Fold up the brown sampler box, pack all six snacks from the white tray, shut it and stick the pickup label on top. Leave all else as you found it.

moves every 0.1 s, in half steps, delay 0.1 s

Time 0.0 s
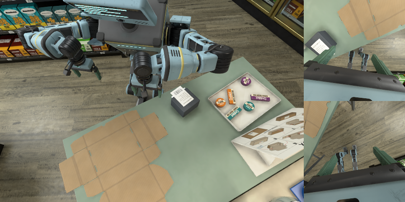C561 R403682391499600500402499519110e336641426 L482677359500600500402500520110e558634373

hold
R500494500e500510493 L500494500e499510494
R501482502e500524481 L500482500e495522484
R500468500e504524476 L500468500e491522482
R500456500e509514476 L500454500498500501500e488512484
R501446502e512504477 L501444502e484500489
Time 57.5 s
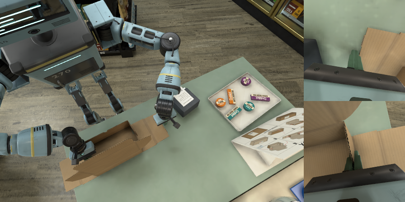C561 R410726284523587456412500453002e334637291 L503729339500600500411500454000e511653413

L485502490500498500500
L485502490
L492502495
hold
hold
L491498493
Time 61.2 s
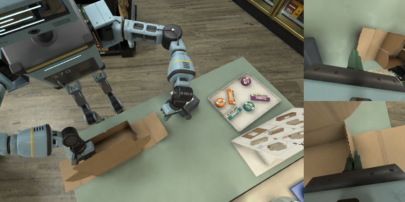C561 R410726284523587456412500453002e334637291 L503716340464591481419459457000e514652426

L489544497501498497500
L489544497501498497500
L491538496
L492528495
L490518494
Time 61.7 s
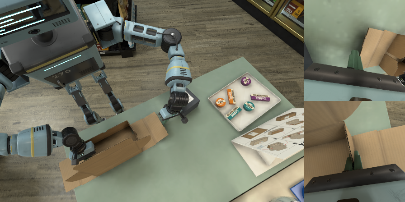C561 R410726284523587456412500453002e334637291 L500727339466592481419461456000e513657424

L489508493
L489502493
L489498493
L489486493
L485472490
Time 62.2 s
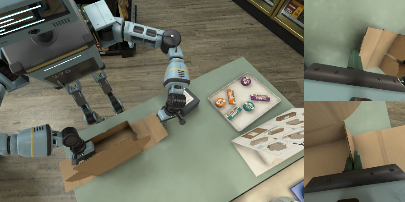C561 R410726284523587456412500453002e334637291 L498728338466592481419461455000e513658423

L478454487502500499500
L472440484501500497500e504470491
L466432478501500497500
L461430477502500496500
L452432470502500496500
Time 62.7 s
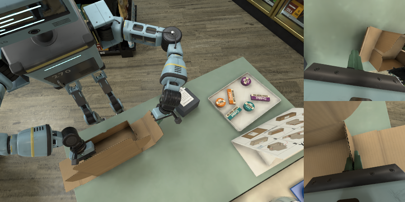C561 R410726284523587456412500453002e334637291 L491713334468593482418463455000e513652421

L446438467502500496500
L439444464502500496500
L436452464
R498510501 L437466465502500499500
L454476474e488484465
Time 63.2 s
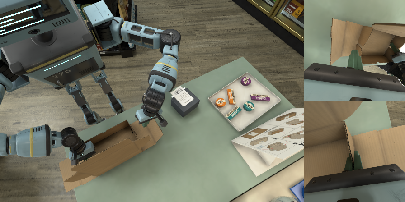C561 R410726284524587457412500453002e333637291 L475698325471594484417467454000e511646410

L505478501499500503500e503484505
L558478531498500504500
L583504546498500504500
L586530546498500504500
L580556543499500505500
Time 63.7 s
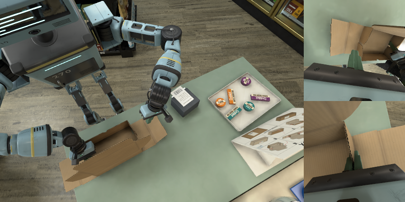C561 R410726284523587456412500453002e334637291 L484695330470594483418465455000e512644414

L573570540497500507500
L564582534497500507500
L554582528496500505500
L531554517
L510518506500500500500
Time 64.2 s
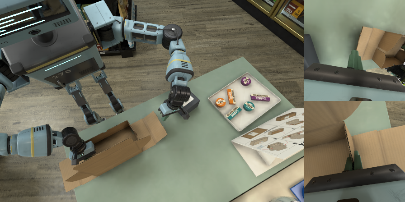C561 R410726284523587456412500453002e334637291 L501715340464591480420459456000e514652426

hold
L499500498
hold
hold
L489528493e498504489
L478554487
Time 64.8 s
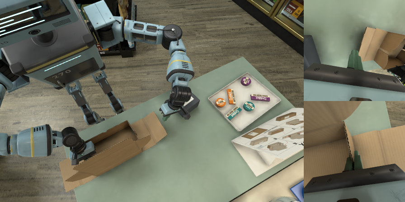C561 R410726284523587456412500453002e334637291 L502716340465591480420459456000e514653427

L476548487499500503500
L477530486498500504500
L482512490498500504500
L486498492498500504500
L485478490497500507500
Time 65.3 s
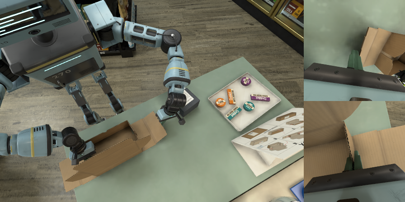C561 R410726284523587456412500453002e334637291 L496725337462590479421457457000e513657423

L478462487495500508500
L471458482495500508500
L464466479497500507500
L461482477
L463502478499500503500
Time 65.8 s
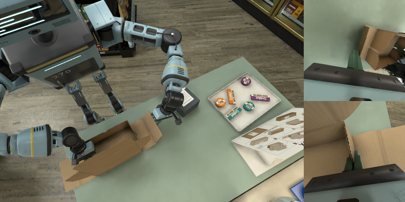C561 R410726284523587456412500453002e334637291 L488716332457587476424451458000e513656423

L471522482
L482536490
L490532494
L493520497
L493502497e500492496
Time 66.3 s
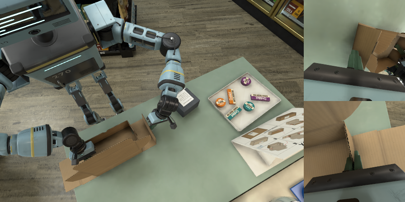C561 R410726284523587456412500453002e334637291 L483721329456587476424450458000e512658419

L492488495
L489478493
L486474492
L482470490501500497500
L481470488
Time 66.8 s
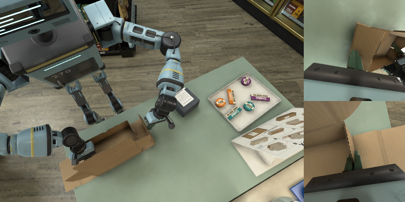C561 R410726284523587456412500453002e334637291 L480716328456587476424450458000e512656418

L486482492501500497500
hold
L499500498
hold
hold
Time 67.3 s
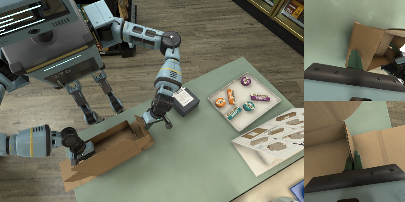C561 R410726284524587457412501453002e333637291 L478713327458588477423452458000e512654416

hold
R500510500498500501507
hold
hold
hold
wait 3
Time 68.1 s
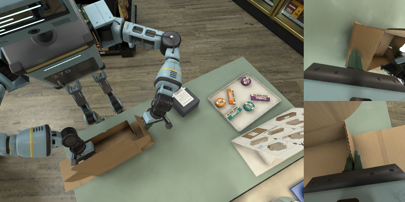C561 R410726284524587457412501453003e334637291 L478712327458588477423452458000e512654416

R498506501498500501508
R498504501 L499500498
L496498498
L492494495
L491492493502500499500
L489492493
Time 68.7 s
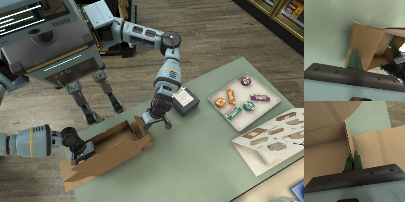C561 R410726284524587457412501453003e334637291 L477712326458588477423452458000e512654416

L488490491501500497500
L486490492502500496500
L486490492502500496500
L486492492502500496500
hold
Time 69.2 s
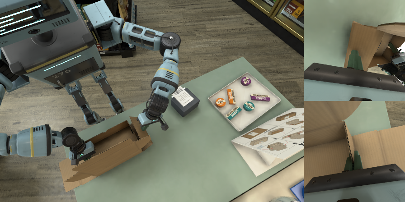C561 R410726284524587456412500453003e334637291 L474709325461590479422455457000e511652412

hold
L499500498
hold
hold
hold
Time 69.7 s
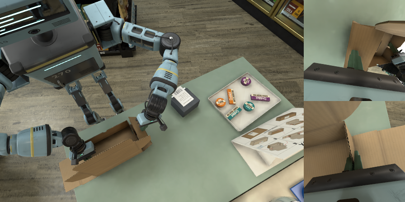C561 R410726284523587456412500453003e334637291 L473708324462590479421456457000e511652411

L491494493501500497500
R500506500 L481488488
L477482486502500496500
L478480487502500496500
L484478489502500496500
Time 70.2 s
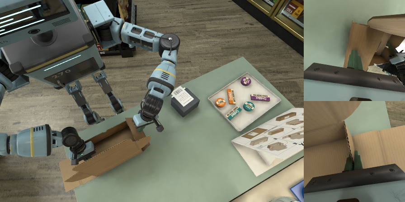C561 R410726284523587456412500453003e334637291 L469705322464591480420459456000e510651408

L490480494502500496500
L496484500502500496500
L499486505502500496500
hold
hold
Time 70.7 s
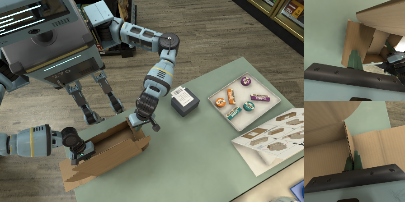C561 R410726284523587456412500453003e334637291 L468700322467593482419463455000e509648405

hold
hold
R500506500500498500490 L507506503506500487540
L513510506514500473540
L507510503517500469540e483472456
L499510498516500472540
